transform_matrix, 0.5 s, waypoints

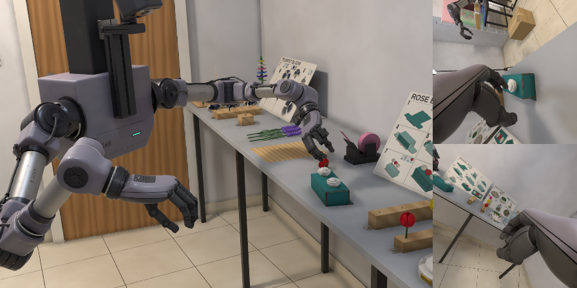R 560 -307 990, 32 28 -90, 69 59 43, 19, tips 15 30 124, 22 64 125, 5 64 126, -12 64 122, -32 65 109. L 521 456 907, 69 4 -73, -1 100 5, 57, tips 15 -11 124, 24 -83 126, 5 -83 125, -11 -40 66, -27 -38 59. Base. Camera 1181 -1003 1419, -58 77 -28, 81 59 -6
right matrix: -0.649 0.688 0.324 0.560 0.761 0.587 0.277 -0.307 0.001 0.426 -0.905 0.990; gripper: 0.019; thumb: 0.015 0.030 0.124; index: 0.022 0.064 0.125; middle: 0.005 0.064 0.126; ring: -0.012 0.064 0.122; little: -0.032 0.065 0.109
left matrix: -0.727 -0.007 0.686 0.521 0.026 0.999 0.038 0.456 -0.686 0.046 -0.726 0.907; gripper: 0.057; thumb: 0.015 -0.011 0.124; index: 0.024 -0.083 0.126; middle: 0.005 -0.083 0.125; ring: -0.011 -0.040 0.066; little: -0.027 -0.038 0.059
base: 0.000 0.000 0.000

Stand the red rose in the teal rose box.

right matrix: -0.649 0.689 0.324 0.560 0.761 0.587 0.275 -0.308 -0.001 0.425 -0.905 0.990; index: 0.022 0.065 0.125; middle: 0.005 0.063 0.125; ring: -0.013 0.065 0.121
left matrix: -0.629 0.424 0.652 0.431 0.296 0.906 -0.303 0.598 -0.719 0.002 -0.695 0.872; ring: -0.012 -0.040 0.065
